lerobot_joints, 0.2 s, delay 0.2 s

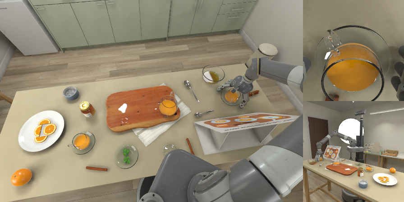R joints 32 62 43 84 -65 63 -52, 691 -44 30, 0 1 -100, 49 87 1, 142, tips 0 -84 176, 30 82 178, 0 82 178, -30 82 178. Torso joints 894. Base. Head 28 60. Camera 0 188 827, 45 24 -86, 47 -88 0
{"j1.pos": 31.8, "j2.pos": 62.1, "j3.pos": 43.4, "j4.pos": 83.5, "j5.pos": -64.8, "j6.pos": 62.9, "j7.pos": -52.4, "grip.pos": 93, "thumb_x.pos": 0.0, "thumb_y.pos": -83.9, "thumb_z.pos": 175.6, "index_x.pos": 30.3, "index_y.pos": 81.8, "index_z.pos": 178.2, "middle_x.pos": 0.0, "middle_y.pos": 81.6, "middle_z.pos": 178.2, "ring_x.pos": -30.3, "ring_y.pos": 82.0, "ring_z.pos": 178.2, "t1.pos": 894.3, "forward.pos": 0.0, "left.pos": 0.0, "turn_left.pos": 0.0, "pan.pos": 27.9, "tilt.pos": 59.6}

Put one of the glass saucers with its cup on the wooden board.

{"j1.pos": 31.8, "j2.pos": 62.6, "j3.pos": 43.0, "j4.pos": 83.8, "j5.pos": -65.0, "j6.pos": 61.8, "j7.pos": -51.7, "grip.pos": 93, "thumb_x.pos": 0.0, "thumb_y.pos": -83.8, "thumb_z.pos": 175.7, "index_x.pos": 30.3, "index_y.pos": 81.7, "index_z.pos": 178.3, "middle_x.pos": 0.0, "middle_y.pos": 81.5, "middle_z.pos": 178.3, "ring_x.pos": -30.3, "ring_y.pos": 81.9, "ring_z.pos": 178.2, "t1.pos": 894.3, "forward.pos": 0.1, "left.pos": 0.0, "turn_left.pos": 0.0, "pan.pos": 27.7, "tilt.pos": 59.6}
